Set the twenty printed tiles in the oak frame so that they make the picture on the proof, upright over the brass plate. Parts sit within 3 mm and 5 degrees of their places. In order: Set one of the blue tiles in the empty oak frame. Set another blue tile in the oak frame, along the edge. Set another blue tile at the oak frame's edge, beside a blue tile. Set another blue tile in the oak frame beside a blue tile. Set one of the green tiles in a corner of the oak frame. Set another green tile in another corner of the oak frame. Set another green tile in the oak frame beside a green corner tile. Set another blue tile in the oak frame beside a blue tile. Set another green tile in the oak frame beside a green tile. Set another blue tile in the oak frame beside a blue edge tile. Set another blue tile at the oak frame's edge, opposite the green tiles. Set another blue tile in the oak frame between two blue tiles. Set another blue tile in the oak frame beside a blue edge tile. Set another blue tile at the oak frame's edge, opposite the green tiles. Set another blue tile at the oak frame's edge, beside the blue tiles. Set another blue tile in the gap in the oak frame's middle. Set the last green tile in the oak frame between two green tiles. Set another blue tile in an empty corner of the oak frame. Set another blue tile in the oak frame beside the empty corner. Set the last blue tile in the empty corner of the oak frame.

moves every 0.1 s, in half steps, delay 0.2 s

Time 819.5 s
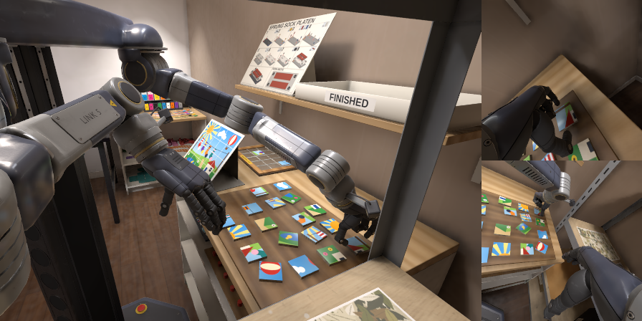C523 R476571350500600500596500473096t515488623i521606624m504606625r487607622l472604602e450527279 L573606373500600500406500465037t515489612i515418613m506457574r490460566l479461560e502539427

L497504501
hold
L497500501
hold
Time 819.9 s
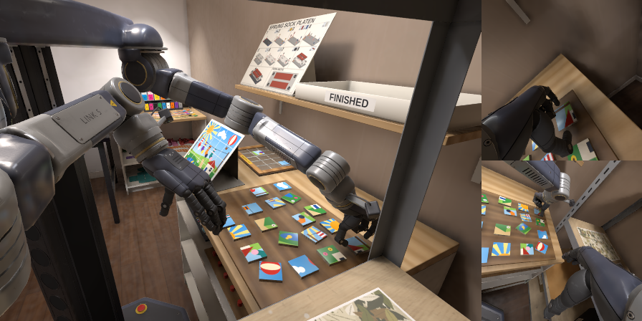C523 R476571350500600500596500473096t515488623i521606624m504606625r487607622l472604602e450527279 L573607373500600500407500464037t515489612i515418613m506457574r490460566l479461560e502539427

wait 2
L497508501
L499516502
L499518502
L499514502
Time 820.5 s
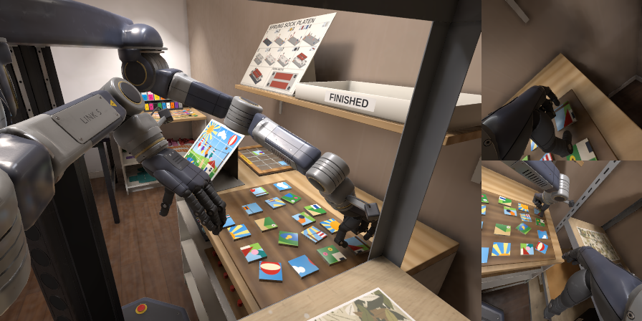C523 R476571350500600500596500473096t515488623i521606624m504606625r487607622l472604602e450527279 L573609373500600500406500465037t515489612i515418613m506457574r490460566l479461560e502539426

L497512501
L497514501
hold
L496512500
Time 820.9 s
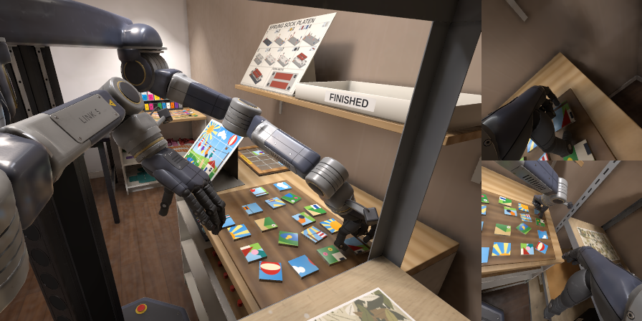C523 R476571350500600500596500473096t515488623i521606624m504606625r487607622l472604602e450527279 L574610373501600500407501464036t515489612i515419611m506457574r490460566l479461560e501540425

Li500498502
Li500498503
L496510500
L496504500i500497503
L496496500i500497503
L496488500
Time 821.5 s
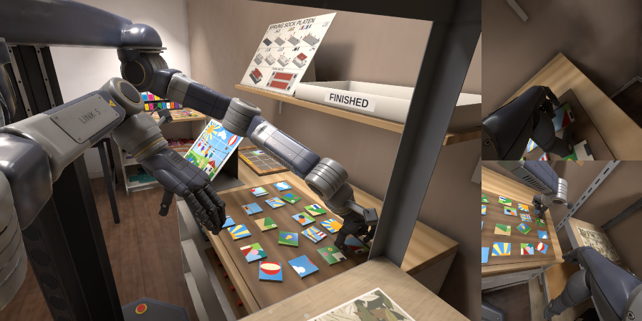C523 R476571350500600500596500473096t515488623i521606624m504606625r487607622l472604602e450527279 L574611373502600500407502464036t515489612i515420611m506457574r490460566l479461560e501541425

L497482503
L499480504
L497484503i500501499
L495490502i500502498
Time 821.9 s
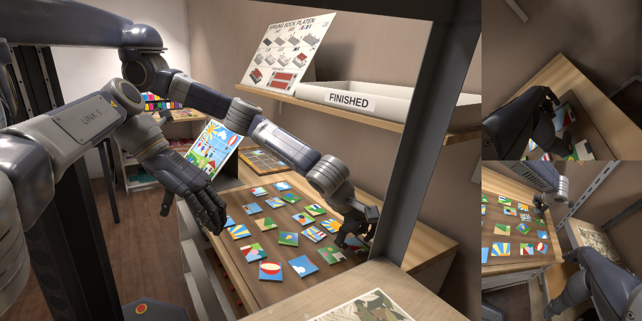C523 R476571350500600500596500473096t515488623i521606624m504606625r487607622l472604602e450527279 L573609373500600500407500464038t515489612i515417614m506457574r490460566l479461560e501540426

L497494501
L499500502
L497504501
hold
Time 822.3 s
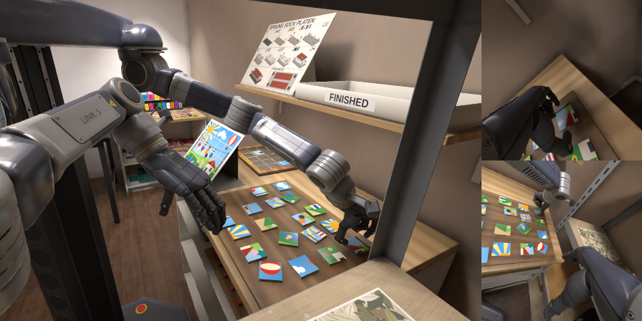C523 R476571350500600500596500473096t515488623i521606624m504606625r487607622l472604602e450527279 L573606373500600500406500465036t515489612i515418613m506457574r490460566l479461560e502539427

L497500501
L497500501
hold
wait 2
L503500503
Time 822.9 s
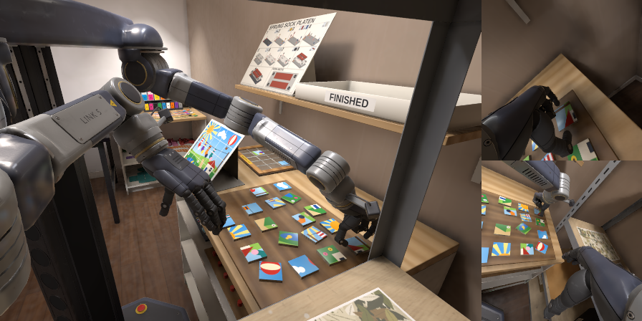C523 R476571350500600500596500473096t515488623i521606624m504606625r487607622l472604602e450527279 L573607373500600500406500465036t515489612i515419612m506457574r490460566l479461560e502540427

L509502505
L509508505
L506516502
L501518503
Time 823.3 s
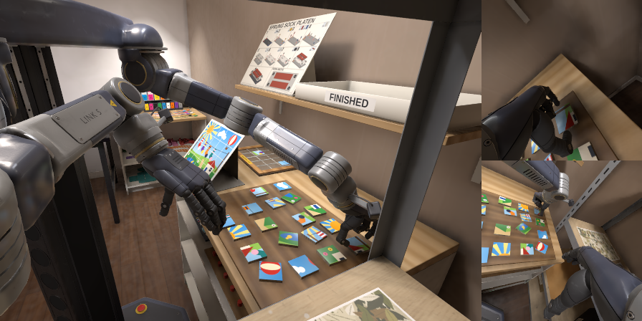C523 R476571350500600500596500473096t515488623i521606624m504606625r487607622l472604602e450527279 L575608374500600500407500465036t515489612i515419612m506457574r490460566l479461560e502539426

L499514502
L497508501
L497504501
hold
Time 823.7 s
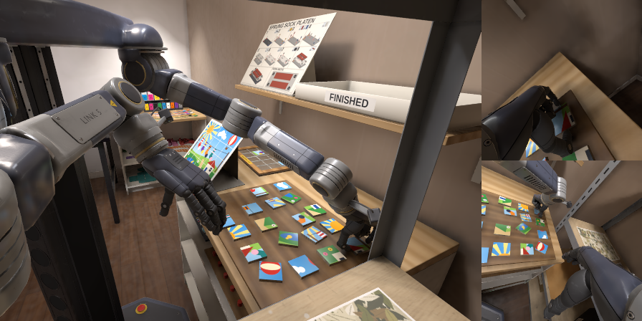C523 R476571350500600500596500473096t515488623i521606624m504606625r487607622l472604602e450527279 L575612374500600500406500465036t515489612i515419612m506457574r490460566l479461560e501541424

Lt500499499
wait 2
Lt501496495i501504495
Lt501495495i501505495
hold
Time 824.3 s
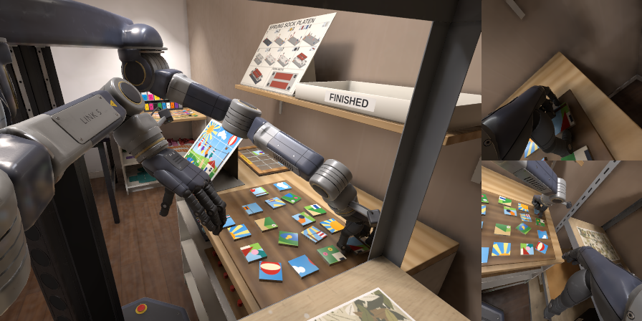C523 R476571350500600500596500473096t515488623i521606624m504606625r487607622l472604602e450527279 L575612374500600500407500465035t515488611i515419612m506457574r490460566l479461560e500541423

Lt501496499i501504499
Lt500498500i500502500l500500499
Lt500496500i501504499m500500497r500500497l500500498
Ll501500497
L497494501t500495499i501505499m500500497r500500497
L497488501m500500497r500500497l501500497
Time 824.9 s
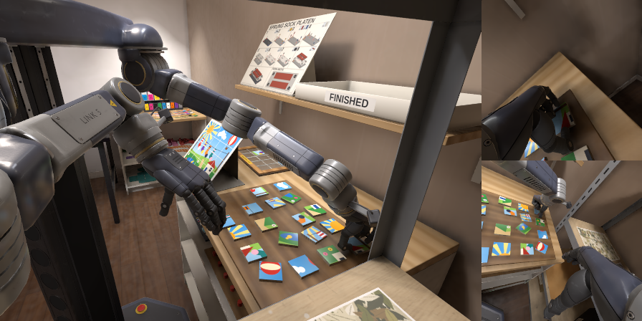C523 R476571350500600500596500473096t515488623i521606624m504606625r487607622l472604602e450527279 L575612374500600500406500465028t516483607i516423608m506457574r490460565l479461559e500541423

L499478502m500500497
L498470506m500500497r500500497l500500498
L494474515500510500500m500500497r500500497l500500498e509490533
L489486530500520500500e508498560
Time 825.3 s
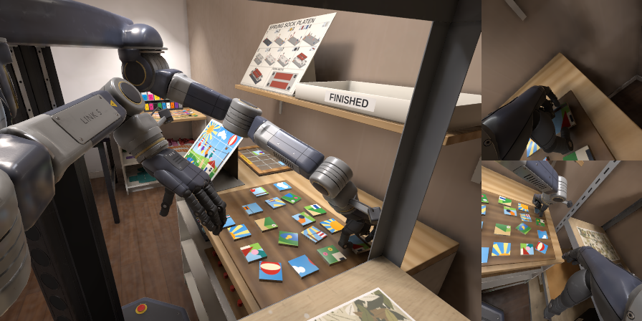C523 R476571350500600500596500473096t515488623i521606624m504606625r487607622l472604602e450527279 L576610374500600500407500464028t516483607i516423608m506456569r491460561l479461556e501540424

L484494550500530500500m500500497r499499498l500499498e503508591
L479496569500542500500e491514616
L474496588497552501500e475514638
L468496603497556501500e460508645
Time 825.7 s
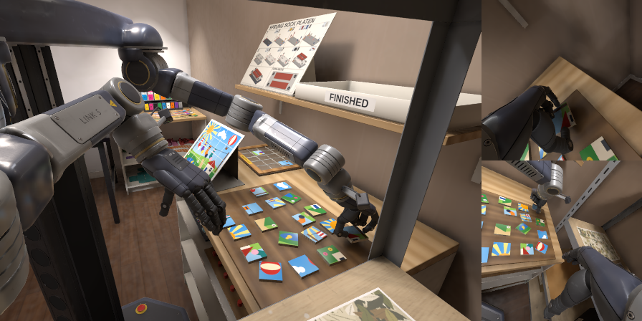C523 R476571350500600500596500473096t515488623i521606624m504606625r487607622l472604602e450527279 L574606380500600501402500478028t516483607i516423608m506456566r490460558l479461553e502540438

L464498615500556500500m500499500r500498499l500499499e447502638
L465496617500556500500e440492623
L465496617499552502500e435484606
L467498620499546502500e435480591
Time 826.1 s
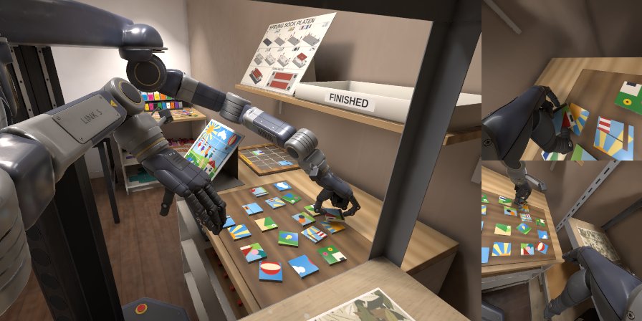C523 R476571350500600500596500473096t515488623i521606624m504606625r487607622l472604602e450527279 L568606402500600500402500519028t516483607i517423608m506456565r490459558l479460553e494542470

L467498620500542500500
L467498618500540500500
L466498617500538500500
L466498617500538500500
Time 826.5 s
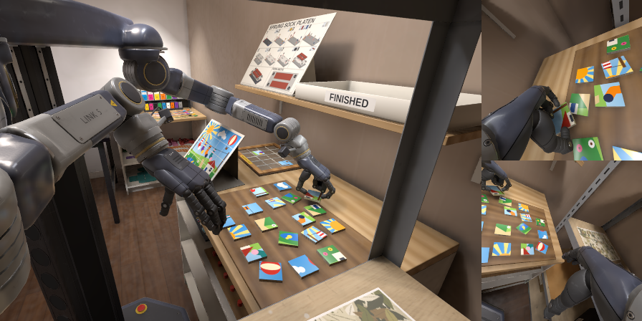C523 R476571350500600500596500473096t515488623i521606624m504606625r487607622l472604602e450527279 L560606428500600500415500553029t516483607i517423608m506456565r490457557l478459552e478538491

L466498617502536501500
L466500615501532503500e467506514
L466500615499530502500e474498512
L465498617500528500500e486494510
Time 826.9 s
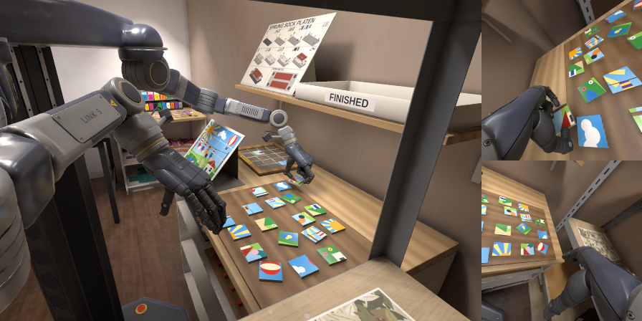C523 R476571350500600500596500473096t515488623i521606624m504606625r487607622l472604602e450527279 L553606455500600500433500574029t516483607i517423608m506456565r490457557l478459552e465542499

L466500617502526501500e496492505
L465500613502524501500e508488503
L469500595500520500500e515486499
L476498576501516498500e520486497
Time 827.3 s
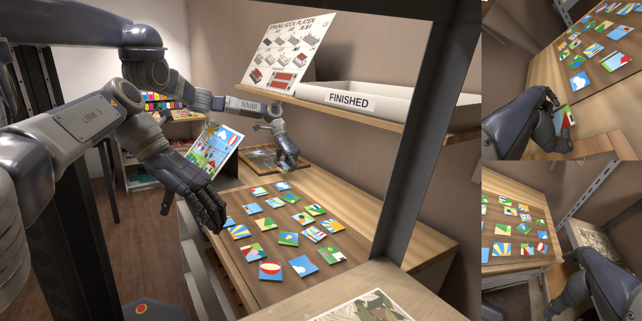C523 R476571350500600500596500473096t515488623i521606624m504606625r487607622l472604602e450527279 L546606481500600500450500586029t516483607i517423608m506456565r490457557l478459552e460541501

L484498554503512499500
L489500534502508501500
L492504516
L496506505
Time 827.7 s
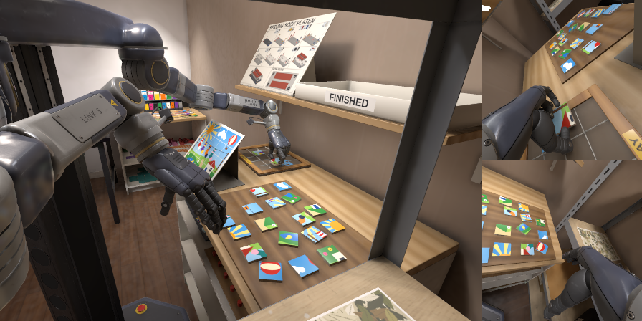C523 R476571350500600500596500473096t515488623i521606624m504606625r487607622l472604602e450527279 L541606499500600499461501592029t516483607i517423608m506456565r490457557l478459552e463538501

L498504499
hold
hold
hold
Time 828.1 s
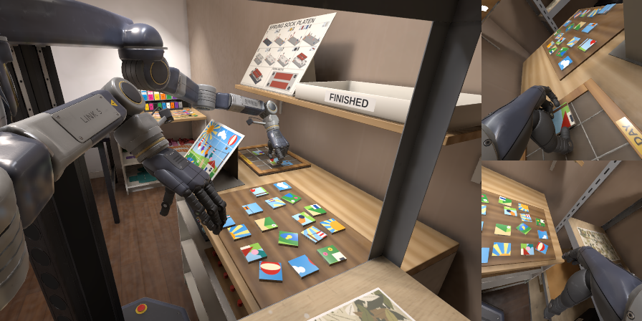C523 R476571350500600500596500473096t515488623i521606624m504606625r487607622l472604602e450527279 L540607501500600500462500593029t516483607i517423608m506455565r490457557l478459552e465538500

hold
L497498497
L498498495
hold
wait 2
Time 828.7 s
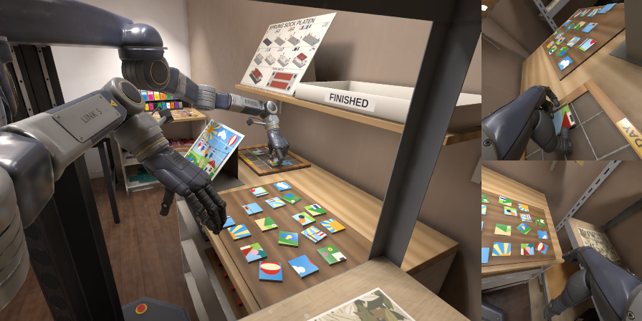C523 R476571350500600500596500473096t515488623i521606624m504606625r487607622l472604602e450527279 L540608501500600500462500593029t516483607i517423608m506455565r490457557l478459552e465538500

L496504499
L494510498
L494512498
L496510499
L499508497
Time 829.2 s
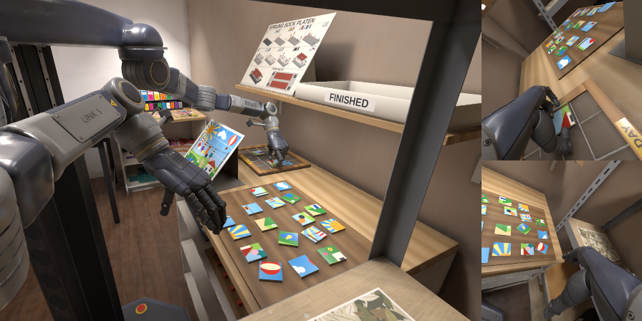C523 R476571350500600500596500473096t515488623i521606624m504606625r487607622l472604602e450527279 L540609501500600500462500593029t516483607i516423608m506455565r490457557l478459552e465539500

L499504496
hold
L499498497
hold
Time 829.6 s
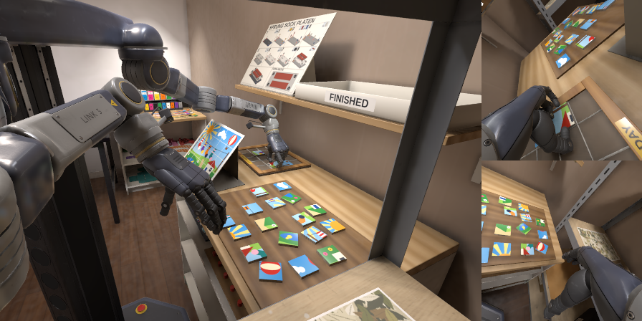C523 R476571350500600500596500473096t515488623i521606624m504606625r487607622l472604602e450527279 L540611500500600500462500593029t516483607i516423608m506455565r490457557l478459552e465540499

hold
L496498499
hold
Lt501497499i500504499
Lt500499500i500501500
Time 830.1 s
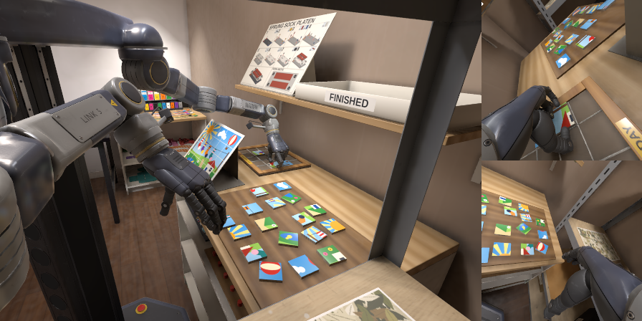C523 R476571350500600500596500473096t515488623i521606624m504606625r487607622l472604602e450527279 L540611500500600500462500593029t516483607i516423608m506456565r490457557l478459552e465540499

L498494499t500501500i500499500
L498492499t499502500i500498501
L499490497t499504502i499496503
L497486497t499504504i499496505m500501504r500500503l501502502
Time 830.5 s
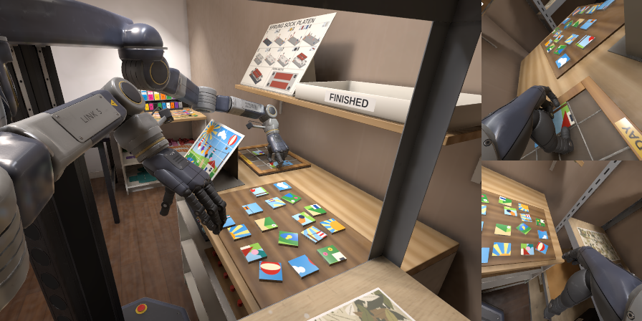C523 R476571350500600500596500473096t515488623i521606624m504606625r487607622l472604602e450527279 L540611500500600500462500593029t517483607i516423608m506456565r490457557l478459552e465540499

L497484497m500500506r500500504l501502505
L493484489500506500500t500502503m500500506r500501503l500501505
L487488476500518500500t500501501m500500505r500503504l500500503
L482492462500530500500m500501504r500502504l500500502
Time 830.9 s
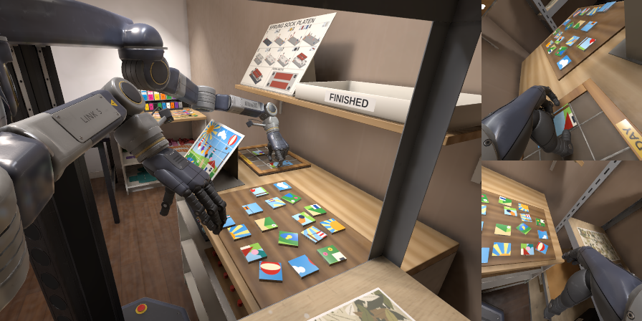C523 R476571350500600500596500473096t515488623i521606624m504606625r487607622l472604602e450527279 L540609500500600500462500593035t515487610i515418613m506456568r490458559l479461554e464539500

L479494447500538500500r500501505e506494500
L475496433500546500500m500500501r500500502l500500502
L471498428500552500500r500500502
L468500424500556500500
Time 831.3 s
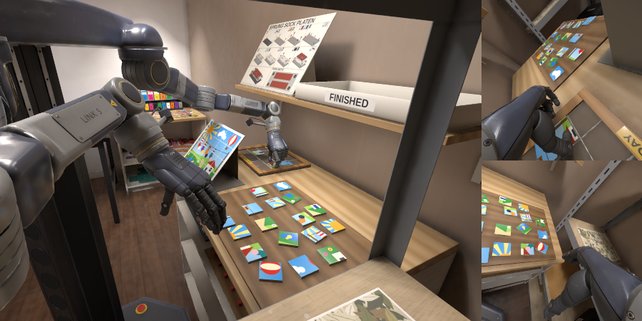C523 R476571350500600500596500473096t515488623i521606624m504606625r487607622l472604602e450527279 L537607492500600500482500598036t515488611i515418613m506457574r490460564l478461558e464539500

L468500424500556500500e523500489
L470498425500556500500e526494488
L470496425499556502500e527496484
L470498425499556502500e530498481
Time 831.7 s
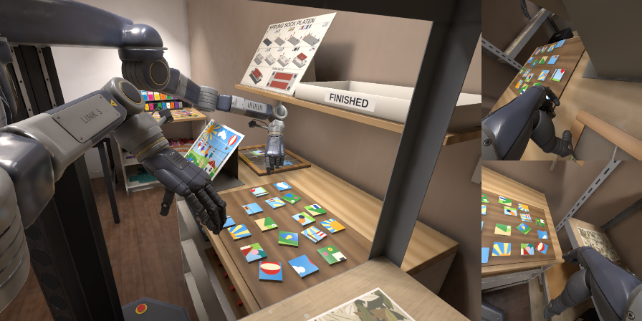C523 R476571350500600500596500473096t515488623i521606624m504606625r487607622l472604602e450527279 L531607476500600500524500597036t515488611i515418613m506457574r490460566l478461559e467539499

L470498425500554500500e533498480
L469496427500554500500e534498478
L471494428498554499500e535498474
L474494437500546500500e533498474
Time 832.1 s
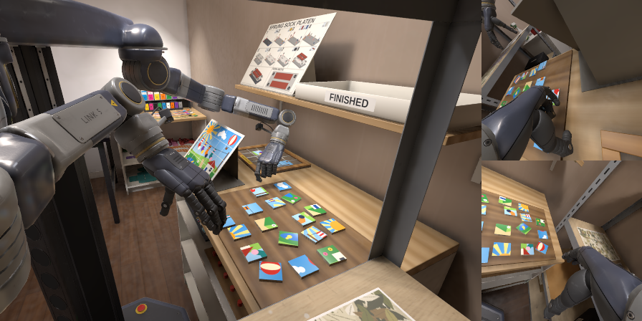C523 R476571350500600500596500473096t515488623i521606624m504606625r487607622l472604602e450527279 L524607460500600501562499578036t515488611i515418613m506457574r490460566l478461559e473538495

L478496449500538500500e530498477
L483498464499526502500e521498482
L489496477499516502500
L495498490500508500500
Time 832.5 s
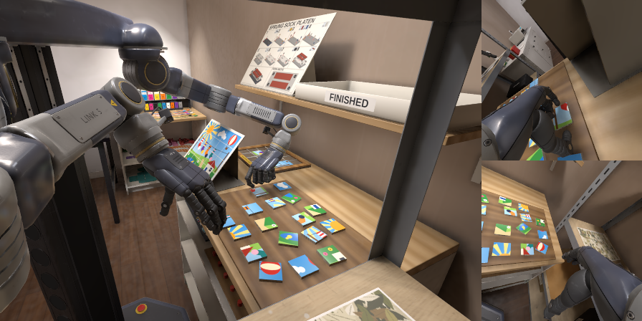C523 R476571350500600500596500473096t515488623i521606624m504606625r487607622l472604602e450527279 L519607446500600500586499551036t515488611i515418613m506457574r490460566l478461559e479538490

L497504497
L498504499
L498502499
hold
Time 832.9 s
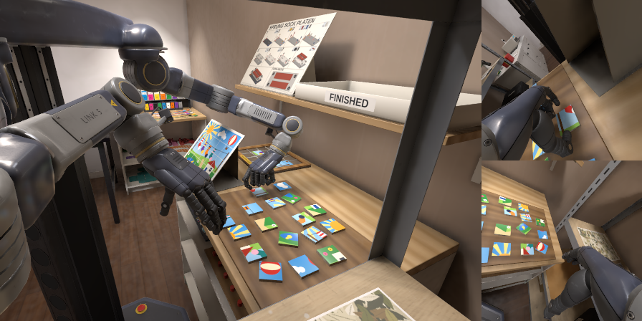C523 R476571350500600500596500473096t515488623i521606624m504606625r487607622l472604602e450527279 L518607443500600500590500544036t515488611i515418613m506457574r490460566l478461559e481538489

hold
hold
L498508499
L497516501500502500500
L497518501
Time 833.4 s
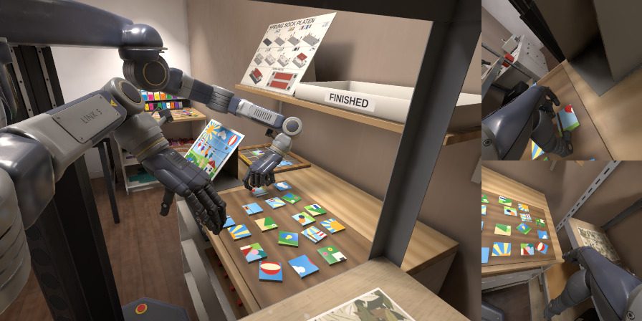C523 R476571350500600500596500473096t515488623i521606624m504606625r487607622l472604602e450527279 L518607443500600500590500544036t515488611i515418613m506457574r490460566l478461559e481538489

L498516499
L498512499
L498506499
L498502499
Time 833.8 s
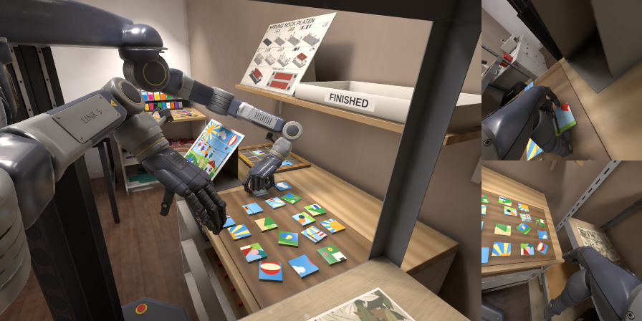C523 R476571350500600500596500473096t515488623i521606624m504606625r487607622l472604602e450527279 L518611443500600500590500543036t515488611i515418613m506457574r490460566l478461559e481540487

hold
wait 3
Lt500497496i500503495
Lt501495495i501504495
Li501504496
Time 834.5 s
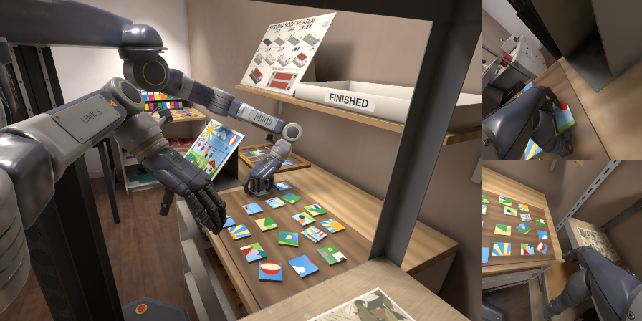C523 R476571350500600500596500473096t515488623i521606624m504606625r487607622l472604602e450527279 L518612443500600500590500543036t515488611i515419613m506457574r490460566l478461559e482540487

Lt501495498i501504499
Lt500495499i500504499
Lt500498500i500501500r500500499
Lt500496499i500503499m500500497r500500497l501500498
hold
Lt500495499i500505499m500500497r500500497l501499497
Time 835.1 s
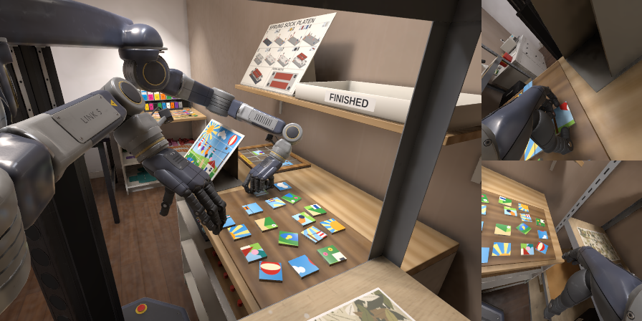C523 R476571350500600500596500473096t515488623i521606624m504606625r487607622l472604602e450527279 L518612443500600500590500543028t516483607i516423608m506457574r490460566l478461559e481540487

L498494499i501505499m500500497r500500497
L498488499m500500497r500500497l500500498
L498478499m500500497r500500497l500500498
L497470501
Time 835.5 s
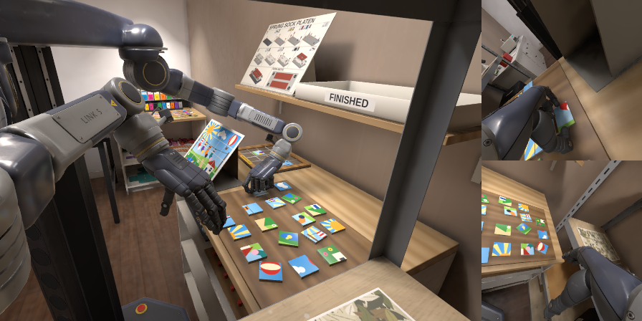C523 R476571350500600500596500473096t515488623i521606624m504606625r487607622l472604602e450527279 L518612443500600500590500543028t516482607i516422608m506456570r490460562l479460556e482540487

L501476509500492500500m500500497r500499498l500499498
L506488519500482500500e489492513
L509496533500470500500e480496518
L514498548500458500500m500499499r500499499l500499499e470502523
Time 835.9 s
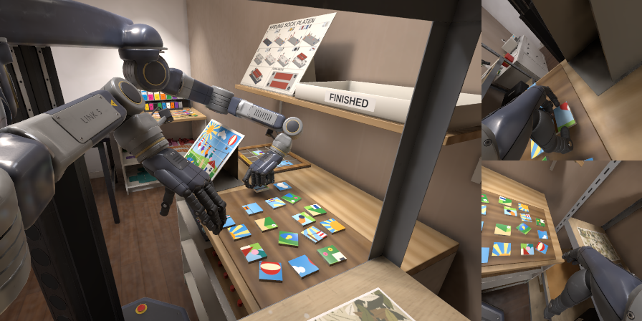C523 R476571350500600500596500473096t515488623i521606624m504606625r487607622l472604602e450527279 L518607444500600500589500545028t516482607i516423608m506456567r490460560l479460554e481539489

L519498558498448499500e465504526
L522500568500442500500e463504525
L522500574500440500500r499499499e461504524
L522500574501438498500e464504523
